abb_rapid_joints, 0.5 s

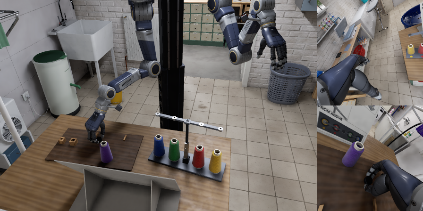R joints 4 11 55 77 -2 -46 -11, 372 -531 933, 1 0 -100, 64 -77 1, 23, tips 15 27 124, 24 65 125, 6 65 125, -10 40 61, -21 40 55. L joints 13 46 -7 107 10 -115 1, 514 233 1295, 0 0 -100, -100 0 0, 96, tips 15 12 123, 21 -106 124, 4 -106 125, -13 -107 122, -28 -104 102. Torso joints 832. Base. Camera 1337 -452 1756, -80 19 -57, 26 96 -4
T_ROB_R: MoveAbsJ [4.0,10.9,55.3,77.0,-2.2,-46.4,-10.8], vmax, fine, tool0;
T_ROB_R: g_MoveTo 23.2;
T_ROB_R: Set_thumb [15.1,26.8,124.4];
T_ROB_R: Set_index [23.7,64.7,125.3];
T_ROB_R: Set_middle [6.0,65.2,125.2];
T_ROB_R: Set_ring [-9.9,40.1,61.3];
T_ROB_R: Set_little [-20.9,40.0,55.2];
T_ROB_L: MoveAbsJ [12.7,45.8,-7.1,107.1,9.7,-115.3,1.1], vmax, fine, tool0;
T_ROB_L: g_MoveTo 96.0;
T_ROB_L: Set_thumb [15.0,12.0,123.1];
T_ROB_L: Set_index [21.1,-105.7,124.2];
T_ROB_L: Set_middle [4.0,-106.2,125.3];
T_ROB_L: Set_ring [-12.6,-106.9,121.5];
T_ROB_L: Set_little [-28.2,-104.4,102.2];
Set_torso [831.7];
Set_base [0.0,0.0,0.0];

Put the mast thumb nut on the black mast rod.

T_ROB_R: MoveAbsJ [4.3,11.5,53.1,88.9,9.6,-63.4,-32.0], vmax, fine, tool0;
T_ROB_R: g_MoveTo 7.9;
T_ROB_R: Set_thumb [16.2,37.7,121.4];
T_ROB_R: Set_index [22.7,58.6,123.3];
T_ROB_R: Set_middle [6.1,60.0,123.2];
T_ROB_R: Set_ring [-9.8,41.7,56.8];
T_ROB_R: Set_little [-21.3,40.8,52.1];
Set_base [-0.2,0.0,0.0];
